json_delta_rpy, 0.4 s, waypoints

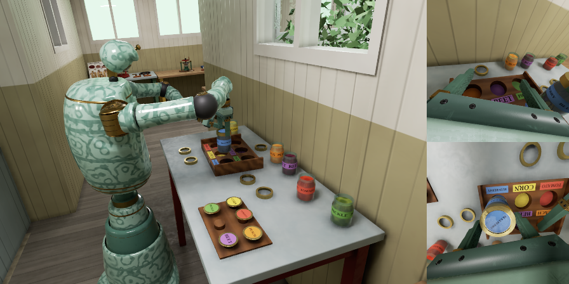R 506 -84 202, 0 1 -100, -9 100 1, 70. L 573 74 171, 84 -43 -34, -45 -89 0, 100. Base. Camera 130 -1220 662, 25 88 -40, 95 -30 -6

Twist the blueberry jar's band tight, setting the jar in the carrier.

{"right": {"position": {"x": -1.1, "y": -0.1, "z": -10.8}, "rotation": {"roll": 0.0, "pitch": -0.2, "yaw": 0.5}, "grip": 0.55}, "left": {"position": {"x": 21.6, "y": 30.6, "z": -0.3}, "rotation": {"roll": 0.4, "pitch": -0.3, "yaw": 4.7}}, "base": {"forward": 0.0, "left": 0.1, "turn_left": 0.0}}
